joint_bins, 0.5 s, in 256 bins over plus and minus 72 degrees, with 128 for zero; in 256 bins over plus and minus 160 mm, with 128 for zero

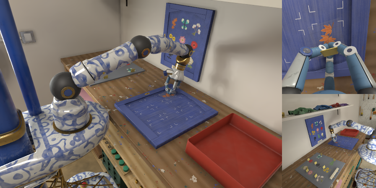R joints 8 64 17 46 -12 86 -50, 639 12 31, -27 3 -96, 57 81 -14, 0, tips 0 -6 145, 8 0 145, -5 5 146. Torso joints 494. Base. Camera -54 -631 593, 50 68 -53, 81 -58 3

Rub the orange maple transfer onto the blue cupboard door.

130 115 128 147 128 114 130 40 128 128 128 128 129 128 128 127 127 128 128 128 128
